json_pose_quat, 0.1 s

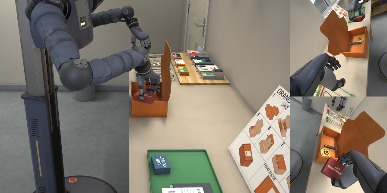R 400 -54 980, 0 0 -100, 22 97 0, 50, tips 15 12 124, 21 77 126, 4 77 126, -13 77 122, -28 90 109. L 272 375 1038, 0 1 -100, -85 53 0, 38, tips 15 -20 124, 21 -74 125, 4 -74 125, -13 -74 122, -27 -76 109. Base. Camera 642 -1271 1505, -18 90 -40, 98 21 3
{"right": {"position": [0.400, -0.054, 0.980], "rotation": [0.000, -0.113, -0.994, 0.002], "gripper": 0.050, "thumb": [0.015, 0.012, 0.124], "index": [0.021, 0.077, 0.126], "middle": [0.004, 0.077, 0.126], "ring": [-0.013, 0.077, 0.122], "little": [-0.028, 0.090, 0.109]}, "left": {"position": [0.272, 0.375, 1.038], "rotation": [0.003, -0.483, 0.876, 0.003], "gripper": 0.038, "thumb": [0.015, -0.020, 0.124], "index": [0.021, -0.074, 0.125], "middle": [0.004, -0.074, 0.125], "ring": [-0.013, -0.074, 0.122], "little": [-0.027, -0.076, 0.109]}, "base": [0.000, 0.000, 0.000]}

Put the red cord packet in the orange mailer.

{"right": {"position": [0.389, -0.001, 0.980], "rotation": [0.000, -0.052, -0.999, 0.002], "gripper": 0.036, "thumb": [0.015, 0.025, 0.123], "index": [0.020, 0.069, 0.125], "middle": [0.004, 0.075, 0.125], "ring": [-0.013, 0.076, 0.122]}, "left": {"position": [0.272, 0.375, 1.037], "thumb": [0.015, -0.021, 0.124], "ring": [-0.013, -0.074, 0.121], "little": [-0.027, -0.077, 0.109]}}
